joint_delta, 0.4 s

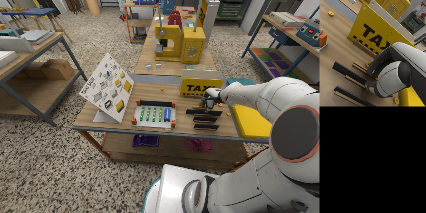R joints 10 0 131 33 19 -55, 559 -24 92, 0 0 -100, 99 12 0, 18, tips 21 47 177, 34 86 178, 9 86 178, -14 57 94, -30 55 84. Torso joints 507. Base. Head 11 51. Camera 16 171 708, 62 13 -78, 20 -98 0

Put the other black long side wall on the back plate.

R499511506538482469500t500500500i500500500m500500500r500500500l500500500 B500500500
